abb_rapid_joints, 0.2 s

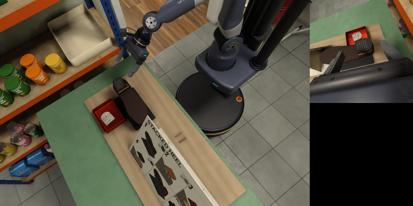R joints 27 12 101 -138 -25 -55, 537 -165 258, 75 -5 -65, -7 -100 0, 93. Torso joints 510. Base. Camera 678 329 955, -18 -36 -92, -78 62 -9
MoveAbsJ [26.5,12.4,101.3,-137.6,-25.5,-54.6], vmax, fine, tool0;
g_MoveTo 92.8;
Set_torso [509.7];
Set_base [0.0,0.0,0.0];

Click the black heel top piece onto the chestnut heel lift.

MoveAbsJ [27.5,8.9,102.0,-141.1,-28.3,-51.5], vmax, fine, tool0;
g_MoveTo 95.8;
